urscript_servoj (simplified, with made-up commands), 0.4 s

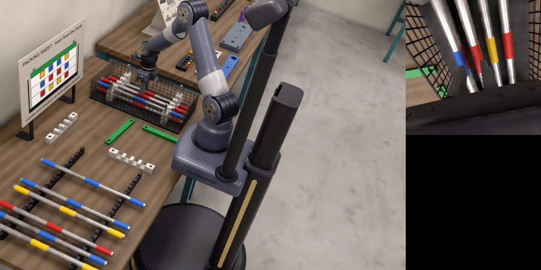R joints 27 47 90 0 42 -28, 463 -208 905, 1 0 -100, 0 -100 0, 27. Torso joints 573. Base. Camera -166 1386 2137, 14 -76 -64, -91 -35 21
servoj([0.4798, 0.8255, 1.5770, 0.0073, 0.7333, -0.4892])
rq_move(193)
set_torso([0.573])
set_base([0.000, 0.000, 0.0000])

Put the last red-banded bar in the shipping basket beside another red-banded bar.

servoj([0.3096, 0.6655, 1.7057, 0.0063, 0.7663, -0.3190])
set_base([0.000, 0.000, 0.0003])
